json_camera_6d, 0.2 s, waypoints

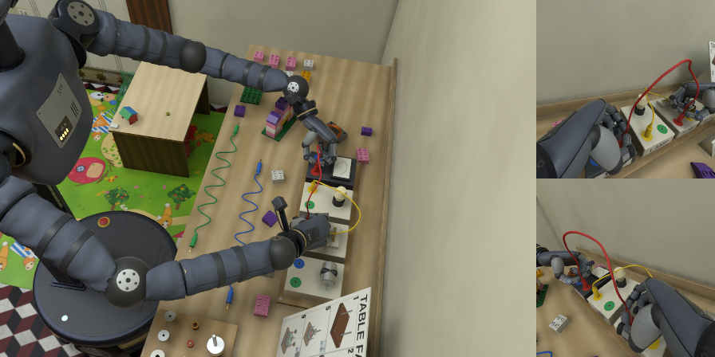R 98 98 1202, -13 -15 98, 98 -16 11, 0, tips 19 37 105, 19 55 107, 7 43 70, -10 41 62, -21 40 56. L 134 -32 1292, -19 97 18, -95 -23 24, 0, tips 19 -36 106, 19 -54 108, 7 -43 71, -10 -41 64, -22 -39 57. Base. Camera 1104, 4 -58 -81
{"right": {"position": [0.098, 0.098, 1.202], "rotation": [-0.143, -0.976, -0.165, 0.981, -0.162, 0.108], "gripper": 0.000, "thumb": [0.019, 0.037, 0.105], "index": [0.019, 0.055, 0.107], "middle": [0.007, 0.043, 0.070], "ring": [-0.010, 0.041, 0.062], "little": [-0.021, 0.040, 0.056]}, "left": {"position": [0.134, -0.032, 1.292], "rotation": [-0.268, 0.124, -0.955, -0.945, -0.226, 0.236], "gripper": 0.000, "thumb": [0.019, -0.036, 0.106], "index": [0.019, -0.054, 0.108], "middle": [0.007, -0.043, 0.071], "ring": [-0.010, -0.041, 0.064], "little": [-0.022, -0.039, 0.057]}, "base": [0.000, 0.000, 0.000]}

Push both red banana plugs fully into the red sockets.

{"right": {"position": [0.098, 0.108, 1.216], "rotation": [-0.133, -0.978, -0.159, 0.981, -0.153, 0.121], "gripper": 0.000, "thumb": [0.018, 0.044, 0.103], "index": [0.020, 0.048, 0.104], "middle": [0.007, 0.044, 0.067], "ring": [-0.010, 0.041, 0.059], "little": [-0.021, 0.040, 0.054]}, "left": {"position": [0.134, -0.026, 1.302], "rotation": [-0.260, 0.128, -0.957, -0.946, -0.233, 0.226], "gripper": 0.000, "thumb": [0.018, -0.037, 0.106], "index": [0.019, -0.053, 0.108], "middle": [0.007, -0.044, 0.072], "ring": [-0.010, -0.041, 0.064], "little": [-0.021, -0.039, 0.058]}, "base": [0.000, 0.000, 0.000]}
